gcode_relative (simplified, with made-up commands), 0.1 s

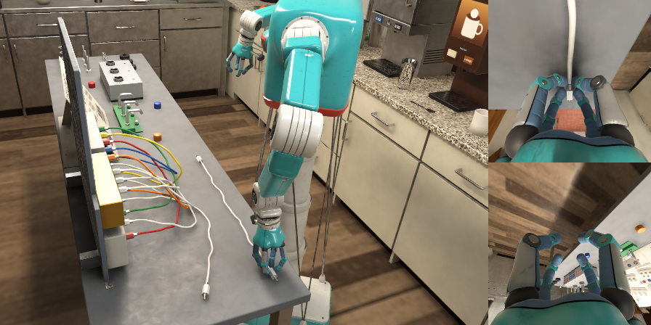R 305 -332 244, 22 -10 -97, 92 35 17, 38, tips 0 -25 123, 26 0 123, 0 26 123, -26 0 123. L 17 500 14, -15 20 -97, -18 -97 -17, 15, tips 0 12 122, 12 0 122, 0 -16 123, -16 0 123. Base. Camera -42 1386 881, 14 -84 -52, -98 -21 6

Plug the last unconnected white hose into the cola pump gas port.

T1 G91 G1 X0.0 Y0.0 Z0.0 A0.0 B0.0 C0.0 S37.4
T2 G91 G1 X-0.1 Y0.1 Z9.0 A0.0 B0.0 C-0.3 S0.3
T2 M100 (thumb) 0.0 -1.2 -1.2
T2 M100 (index) -1.1 0.0 -0.6
T2 M100 (middle) 0.0 1.0 -0.5
T2 M100 (ring) 1.0 0.0 -0.5
